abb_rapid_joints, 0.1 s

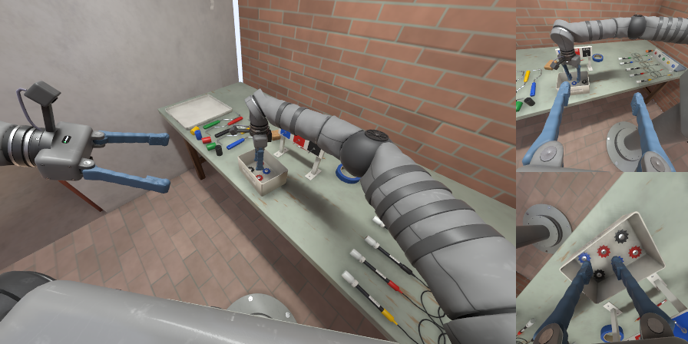R joints 85 -6 -90 50 -128 106 -83, 612 83 114, 0 0 -100, 96 27 0, 40. L joints -36 66 65 143 -77 74 -49, 331 251 371, 43 -78 -46, -89 -45 -7, 124. Camera 98 12 625, 67 10 -74, 15 -99 0
T_ROB_R: MoveAbsJ [84.5,-5.7,-89.5,50.0,-128.1,105.7,-83.3], vmax, fine, tool0;
T_ROB_R: g_MoveTo 40.4;
T_ROB_L: MoveAbsJ [-36.1,66.3,65.0,143.0,-76.7,74.0,-48.7], vmax, fine, tool0;
T_ROB_L: g_MoveTo 124.0;

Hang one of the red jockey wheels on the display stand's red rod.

T_ROB_R: MoveAbsJ [79.3,-6.7,-88.8,47.1,-130.9,102.0,-83.0], vmax, fine, tool0;
